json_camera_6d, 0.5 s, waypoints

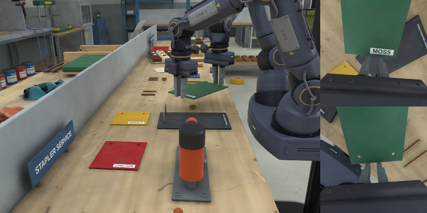R 233 -100 1175, 5 94 35, -70 -22 68, 16. L 71 -44 1026, 1 94 33, 71 23 -67, 16. Base. Camera 388, -2 -94 -34
{"right": {"position": [0.233, -0.100, 1.175], "rotation": [-0.712, 0.277, -0.645, -0.701, -0.221, 0.678], "gripper": 0.016}, "left": {"position": [0.071, -0.044, 1.026], "rotation": [0.707, -0.238, 0.666, 0.708, 0.229, -0.669], "gripper": 0.016}, "base": [0.000, 0.000, 0.000]}

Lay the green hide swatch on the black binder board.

{"right": {"position": [0.173, -0.098, 1.168], "rotation": [-0.227, 0.341, -0.912, -0.974, -0.054, 0.222], "gripper": 0.015}, "left": {"position": [0.124, -0.027, 0.974], "rotation": [0.222, -0.334, 0.916, 0.975, 0.052, -0.217], "gripper": 0.016}, "base": [0.000, 0.000, 0.000]}
